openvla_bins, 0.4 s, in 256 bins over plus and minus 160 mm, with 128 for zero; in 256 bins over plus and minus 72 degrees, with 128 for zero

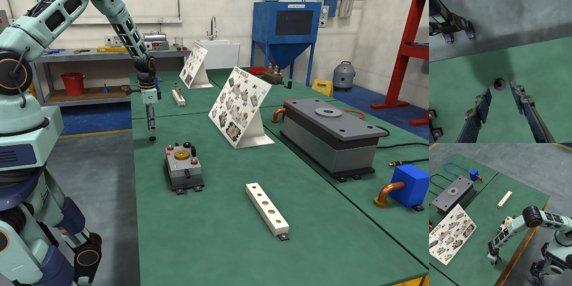R -279 -69 1274, -1 89 45, -35 -42 84, 44. Base. Camera 552, 0 -90 -43

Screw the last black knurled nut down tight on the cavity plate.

128 152 138 127 127 128 82 128 128 128
